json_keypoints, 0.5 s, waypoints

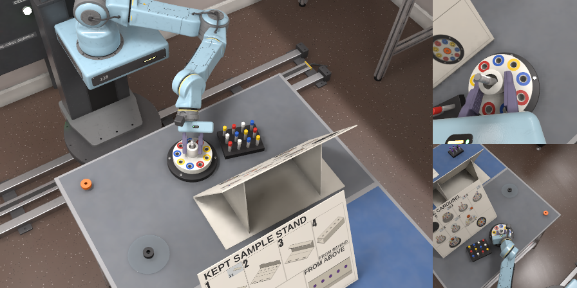R 652 21 62, 68 -44 -58, -54 -84 0, 33. Camera 1476 -425 1445, -47 32 -82, 52 85 3
{"arm": {"points": [569.8, 73.2, 132.1, 666.2, 43.4, 61.9, 637.6, -1.6, 62.0]}}

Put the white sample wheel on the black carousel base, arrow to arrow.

{"arm": {"points": [570.0, 74.3, 127.3, 670.5, 50.8, 57.1, 633.7, -7.0, 57.2]}}
